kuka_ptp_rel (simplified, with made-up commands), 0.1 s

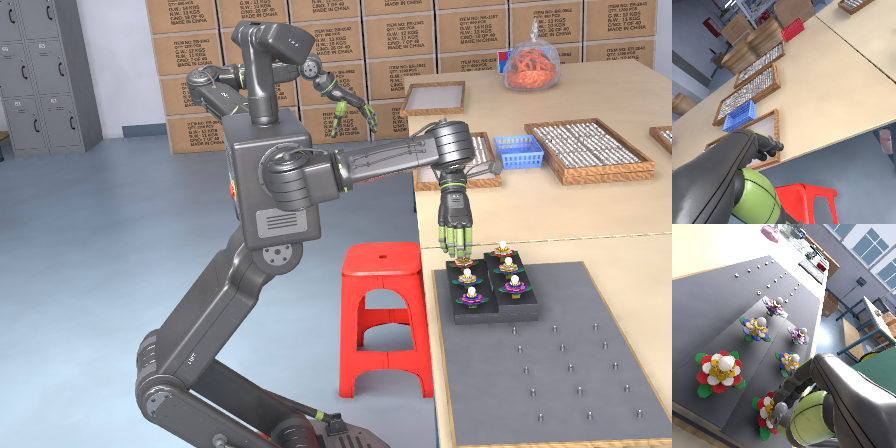R joints 98 8 -114 86 -80 105 1, 433 -92 75, 0 -1 -100, -28 -96 0, 8, tips 15 35 124, 21 57 125, 4 60 125, -12 53 122, -27 55 109. L joints 60 121 -49 124 103 -57 12, 315 457 253, 0 0 -100, -100 0 0, 96, tips 15 12 123, 21 -106 124, 4 -106 125, -13 -107 122, -28 -104 102. Torso joints 347. Base. Camera -153 -1725 815, 17 92 -35, 97 -21 -9

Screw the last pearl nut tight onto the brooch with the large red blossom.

R: PTP_REL {A1 -1.17, A2 0.50, A3 1.00, A4 -3.83, A5 4.33, A6 0.40, A7 7.01}
R: GRIP(0.0)
